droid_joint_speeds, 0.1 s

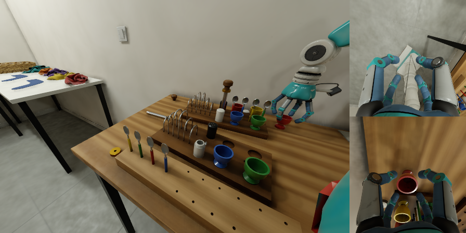R joints 80 114 -128 103 104 -42 -87, 223 -637 57, 0 0 -100, 20 98 0, 61, tips 0 -37 123, 37 0 123, 0 37 123, -37 0 123. L joints 107 82 -114 127 -81 62 49, 364 316 180, 1 -1 -100, 99 -15 1, 49, tips 0 31 123, 31 0 123, 0 -31 123, -32 0 123. Torso joints 448. Base. Head -36 30. Camera 150 -53 286, 70 -51 -50, -59 -81 0

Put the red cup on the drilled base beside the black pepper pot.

[-0.05, -0.09, -0.05, -0.06, 0.06, 0.10, -0.02, 0.58, 0.000, -0.005, 0.010, 0.026, 0.000, 0.010, 0.000, 0.026, 0.010, -0.026, 0.000, 0.010, 0.00, 0.00, 0.00, 0.00, 0.00, 0.00, 0.00, 0.61, 0.000, 0.000, 0.000, 0.000, 0.000, 0.000, 0.000, 0.000, 0.000, 0.000, 0.000, 0.000, 0.000, 0.000, 0.000, 0.00, 0.00, 0.00]
